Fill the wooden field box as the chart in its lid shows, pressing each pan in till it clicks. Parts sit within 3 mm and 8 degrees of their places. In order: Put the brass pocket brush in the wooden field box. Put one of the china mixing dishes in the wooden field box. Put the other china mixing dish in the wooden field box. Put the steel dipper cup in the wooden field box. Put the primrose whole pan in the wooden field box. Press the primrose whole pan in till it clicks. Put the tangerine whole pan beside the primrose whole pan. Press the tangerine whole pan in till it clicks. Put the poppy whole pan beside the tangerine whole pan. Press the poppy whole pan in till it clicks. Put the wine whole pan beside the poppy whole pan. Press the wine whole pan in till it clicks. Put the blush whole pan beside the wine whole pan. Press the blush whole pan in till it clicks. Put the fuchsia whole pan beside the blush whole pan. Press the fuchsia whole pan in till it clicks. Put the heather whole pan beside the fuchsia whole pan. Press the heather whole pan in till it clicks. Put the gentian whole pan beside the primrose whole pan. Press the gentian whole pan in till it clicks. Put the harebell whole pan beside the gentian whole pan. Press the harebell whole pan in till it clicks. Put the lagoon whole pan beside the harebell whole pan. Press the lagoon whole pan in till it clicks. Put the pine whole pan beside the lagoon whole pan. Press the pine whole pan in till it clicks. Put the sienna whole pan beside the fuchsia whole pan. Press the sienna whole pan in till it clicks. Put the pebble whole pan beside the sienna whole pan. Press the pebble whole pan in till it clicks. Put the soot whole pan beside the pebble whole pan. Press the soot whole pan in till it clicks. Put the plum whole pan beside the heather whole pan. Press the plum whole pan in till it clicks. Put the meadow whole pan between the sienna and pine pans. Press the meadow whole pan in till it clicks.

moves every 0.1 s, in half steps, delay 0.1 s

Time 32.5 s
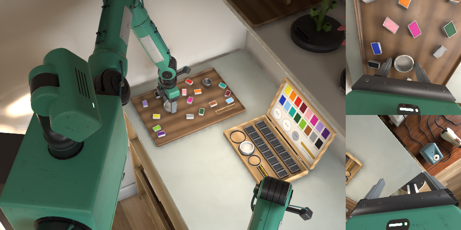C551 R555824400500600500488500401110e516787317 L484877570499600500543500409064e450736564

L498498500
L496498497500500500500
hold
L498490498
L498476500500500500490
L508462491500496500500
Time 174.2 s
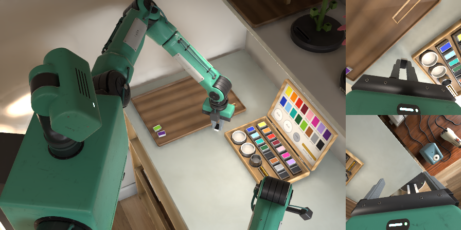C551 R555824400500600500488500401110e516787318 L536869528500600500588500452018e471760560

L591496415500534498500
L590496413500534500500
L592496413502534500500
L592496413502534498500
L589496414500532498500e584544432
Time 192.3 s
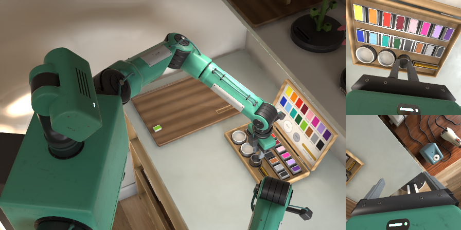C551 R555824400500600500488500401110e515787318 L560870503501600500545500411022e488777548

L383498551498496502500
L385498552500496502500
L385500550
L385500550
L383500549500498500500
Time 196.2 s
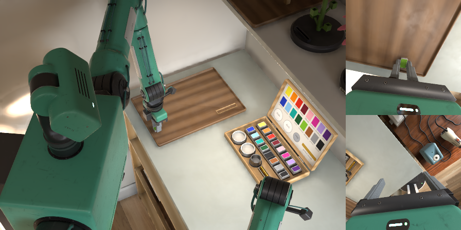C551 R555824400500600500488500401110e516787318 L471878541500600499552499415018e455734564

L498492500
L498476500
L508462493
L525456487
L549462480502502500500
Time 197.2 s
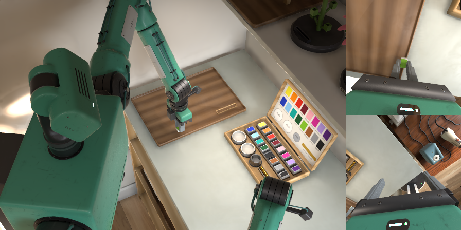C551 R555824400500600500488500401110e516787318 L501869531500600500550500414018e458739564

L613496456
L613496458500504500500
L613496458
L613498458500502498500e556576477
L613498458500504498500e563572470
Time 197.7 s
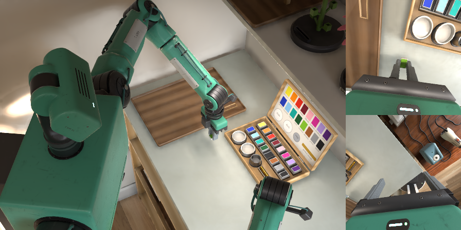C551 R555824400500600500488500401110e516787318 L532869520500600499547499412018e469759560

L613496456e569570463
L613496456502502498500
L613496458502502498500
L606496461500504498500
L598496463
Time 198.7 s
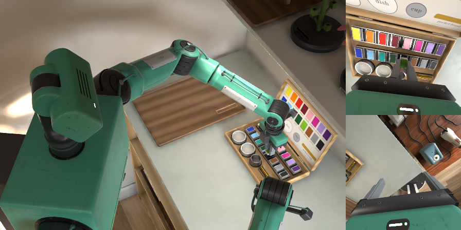C551 R555824400500600500488500401110e516787318 L578872504500600499544499410018e498783539

hold
L496498499
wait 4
L498496500
hold
L498496500
hold
hold
L496504497500502500500
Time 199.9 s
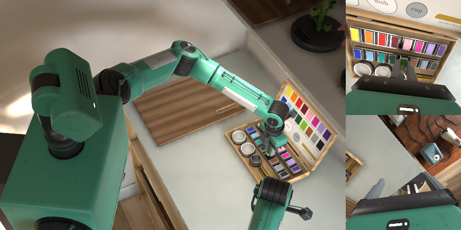C551 R555824400500600500488500401110e516787318 L578872504500600500544499410018e498783539

L495512497
L495514497
L496510497
L498508498
L498506498
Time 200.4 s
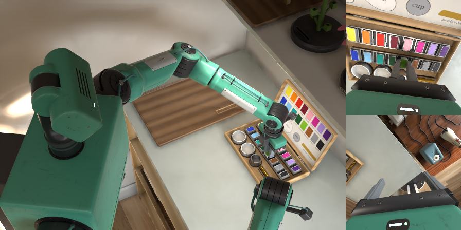C551 R555824400500600500488500401110e516787318 L577876504500600499543499410018e498785538

hold
hold
hold
L498502500500500500510
L498502500500500500504
hold
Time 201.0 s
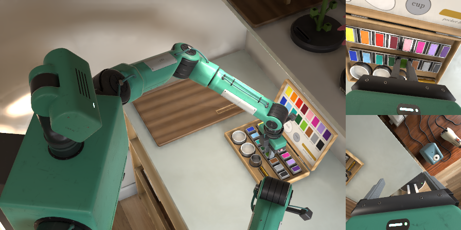C551 R555824400500600500488500401110e516787318 L577876504500600499543499410027e498785538

L496500499
L496490497
L498478498
L497476505
L490486518e500486508
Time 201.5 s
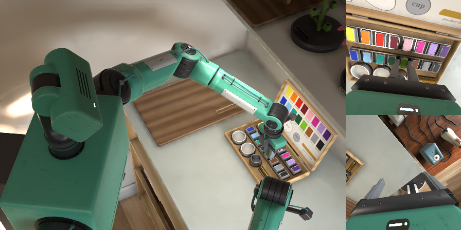C551 R555824400500600500488500401110e516787318 L577874504500600499543499410022e498784539

L489500522
L493506513
L496520501
L498538498
L498546498
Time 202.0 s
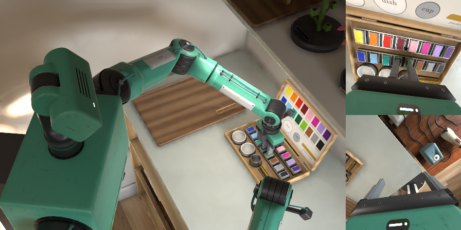C551 R555824400500600500488500401110e516787318 L576875508500600499543499410023e497783540

L498548500
hold
L496548499498500502500
hold
hold
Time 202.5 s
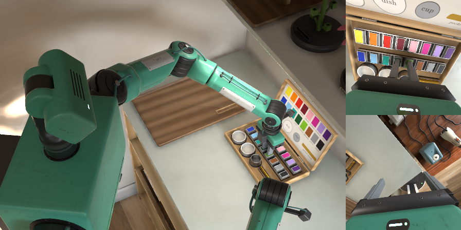C551 R554824400500600500488500401110e516787318 L576875508500600501543501410023e498784539

L496512499
L496482499
L496474499
hold
L491488494
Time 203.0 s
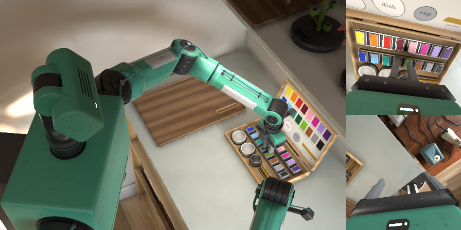C551 R556825401499600500488500401110e516787318 L577873508499600500543500410022e497782541

hold
hold
hold
L502500500
L500500500
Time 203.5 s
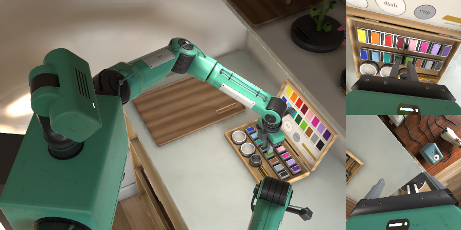C551 R555824400500600500488500401110e516787318 L576872508500600500543500410022e496782541

L498498498
hold
hold
hold
L498480500500500500540
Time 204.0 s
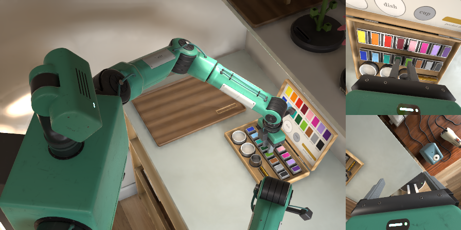C551 R555824400500600500488500401110e516787318 L576872508500600500543500410022e497782541

L498460500500500500540
L498434500500500500540
L496414497500500498540
L496406499500500500527
L496410499e501462515
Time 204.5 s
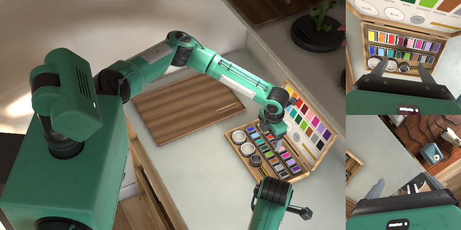C551 R555824400500600500488500401110e516787318 L576854508500600499543499410090e494775546

L498432500e502472509
L498458498
L496480497
hold
hold
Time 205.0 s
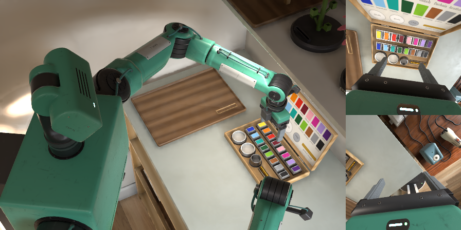C551 R555824400500600500488500401110e515787318 L576844508500600499543499410090e494770548

hold
hold
hold
L496496497
L495496497
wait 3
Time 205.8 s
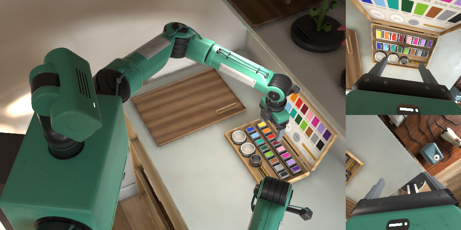C551 R555824400500600500488500401110e515787318 L576844508500600499543499410090e494770548

hold
hold
hold
hold
hold
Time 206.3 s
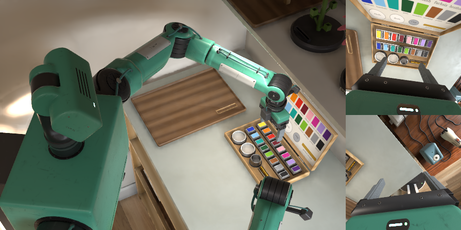C551 R555824400500600500488500401110e515787318 L576844508500600499543499410090e494770548

hold
hold
hold
hold
hold
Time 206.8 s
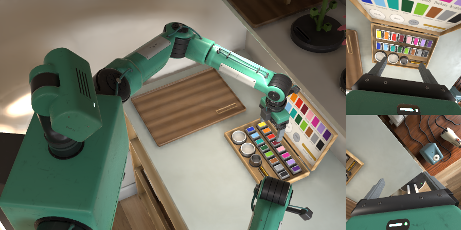C551 R555824400500600500488500401110e515787318 L576844508500600499543499410090e494770548

done
